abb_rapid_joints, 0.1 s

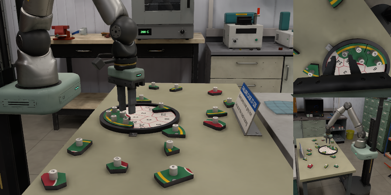R joints 37 26 8 120 -7 34 -75, 418 -214 68, 1 0 -100, -78 63 -1, 32. Torso joints 513. Base. Camera 599 -1070 354, -14 95 -28, 99 14 -2
MoveAbsJ [36.8,26.1,8.5,120.2,-6.7,33.6,-74.8], vmax, fine, tool0;
g_MoveTo 32.0;
Set_torso [513.0];
Set_base [0.0,0.0,0.0];

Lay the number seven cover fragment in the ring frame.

MoveAbsJ [37.8,28.1,8.6,113.6,-6.5,38.4,-76.3], vmax, fine, tool0;
Set_base [0.0,-0.1,0.0];
